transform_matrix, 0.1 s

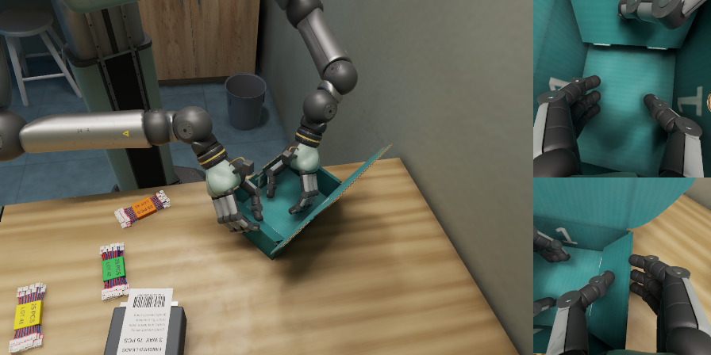R 573 -4 871, 74 11 -66, 29 -94 17, 20, tips 0 -20 144, 23 18 145, 0 18 146, -23 18 146. L 552 114 827, 25 -54 -80, -96 -22 -15, 60, tips 0 40 145, 23 -37 146, 0 -38 147, -23 -39 147. Base. Camera 868 -277 1515, -44 45 -77, 63 77 9
right matrix: 0.603 0.285 0.745 0.573 0.316 -0.943 0.105 -0.004 0.732 0.172 -0.659 0.871; gripper: 0.020; thumb: 0.000 -0.020 0.144; index: 0.023 0.018 0.145; middle: 0.000 0.018 0.146; ring: -0.023 0.018 0.146
left matrix: 0.092 -0.964 0.250 0.552 -0.813 -0.217 -0.540 0.114 0.574 -0.154 -0.804 0.827; gripper: 0.060; thumb: 0.000 0.040 0.145; index: 0.023 -0.037 0.146; middle: 0.000 -0.038 0.147; ring: -0.023 -0.039 0.147
base: 0.000 0.000 0.000

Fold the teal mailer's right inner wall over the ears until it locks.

right matrix: 0.609 0.281 0.742 0.575 0.309 -0.945 0.105 -0.005 0.731 0.165 -0.662 0.866; gripper: 0.018; thumb: 0.000 -0.018 0.144; index: 0.023 0.016 0.145; middle: 0.000 0.018 0.145
left matrix: 0.108 -0.970 0.218 0.549 -0.811 -0.212 -0.545 0.115 0.575 -0.118 -0.810 0.811; gripper: 0.064; thumb: 0.000 0.043 0.145; index: 0.023 -0.038 0.146; ring: -0.023 -0.047 0.149
